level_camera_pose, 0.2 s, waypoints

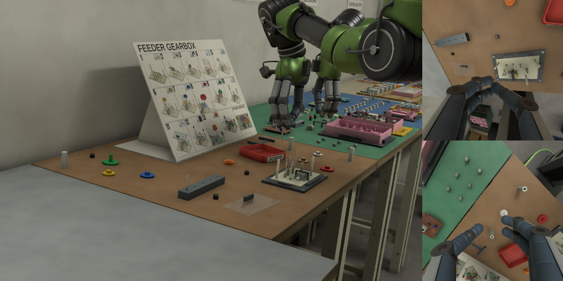R 326 274 1502, 1 100 0, 25 0 -97, 31, tips 0 -25 146, 12 23 147, -12 23 146. L 188 254 1215, -6 94 -34, 71 28 65, 0, tips 0 6 146, 12 -8 147, -12 -5 147. Base. Camera 391, 2 25 97, 100 -9 0
R581568625501600500525500403031t500500500i500500500m500500500 L547564554494594466571528565000t500500500i500500500m500500500 B500500500

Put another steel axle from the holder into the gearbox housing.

L554573560493594467574527562000t500498500i500501500m500501500
